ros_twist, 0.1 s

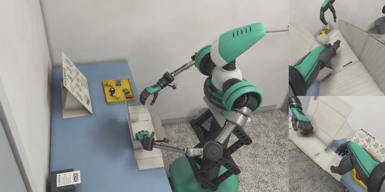R 418 -211 928, 37 23 -90, 87 24 42, 52, tips 15 14 124, 21 80 126, 4 81 125, -13 81 122, -27 83 109. L 493 63 845, -3 -23 -97, 5 97 -23, 0, tips 64 -96 79, 23 -80 105, 5 -85 111, -14 -78 106, -31 -69 91. Base. Camera 815 1210 2150, -20 -76 -62, -97 23 3

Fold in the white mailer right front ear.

right_twist: {linear: {x: -0.108, y: -0.043, z: -0.124}, angular: {x: 0.20, y: -0.50, z: -0.72}}
right_gripper: {position: 0.052}
right_thumb: {thumb_x: 0.000, thumb_y: 0.000, thumb_z: 0.000}
right_index: {index_x: 0.000, index_y: 0.000, index_z: 0.000}
right_middle: {middle_x: 0.000, middle_y: 0.000, middle_z: 0.000}
right_ring: {ring_x: 0.000, ring_y: 0.000, ring_z: 0.000}
right_little: {little_x: 0.000, little_y: 0.000, little_z: 0.000}
left_twist: {linear: {x: 0.000, y: 0.000, z: 0.000}, angular: {x: 0.00, y: 0.00, z: 0.00}}
left_gripper: {position: 0.000}
left_thumb: {thumb_x: 0.000, thumb_y: 0.000, thumb_z: 0.000}
left_index: {index_x: 0.000, index_y: 0.000, index_z: 0.000}
left_middle: {middle_x: 0.000, middle_y: 0.000, middle_z: 0.000}
left_ring: {ring_x: 0.000, ring_y: 0.000, ring_z: 0.000}
left_little: {little_x: 0.000, little_y: 0.000, little_z: 0.000}
cmd_vel: {linear: {x: 0.000, y: 0.000}, angular: {z: 0.00}}
